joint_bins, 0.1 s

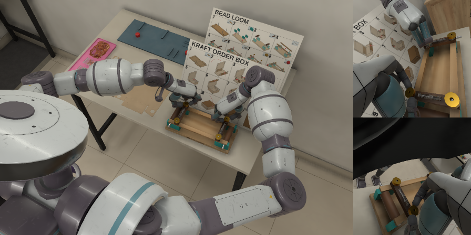R joints 68 38 -56 80 96 -95 -94, 668 -198 886, 1 -1 -100, -62 79 -1, 12, tips 24 35 133, 26 81 135, 9 55 92. L joints 66 36 -67 104 53 -59 10, 660 -7 883, 0 0 -100, -62 78 0, 11, tips 24 -35 133, 26 -80 135, 9 -54 93. Torso joints 525. Base. Camera -41 -398 2068, 45 28 -85, 47 -88 -5

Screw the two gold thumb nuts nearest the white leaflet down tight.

122 133 133 136 125 144 152 12 128 131 127 128 126 127 128 128 126 136 127 121 120 155 130 90 15 128 127 127 128 130 127 128 129 126 128 128 128 128
